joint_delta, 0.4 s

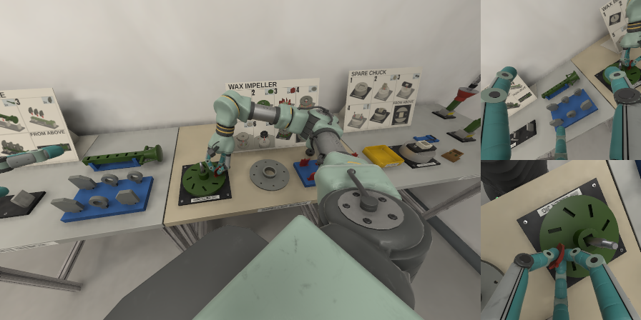R joints 69 56 -64 109 -119 107 -165, 449 -239 61, -4 32 -95, 100 4 -3, 4, tips 0 -12 147, 8 5 145, -8 5 145. L joints 93 58 -58 140 -134 78 -59, 465 124 349, 73 -56 -40, -61 -79 0, 142, tips 0 82 147, 71 -41 147, -71 -41 147. Torso joints 303. Base. Head -40 46. Camera 87 -52 520, 54 -45 -72, -64 -77 0

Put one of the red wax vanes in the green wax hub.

R492500499499498491501497t500499500i499500500m501500500
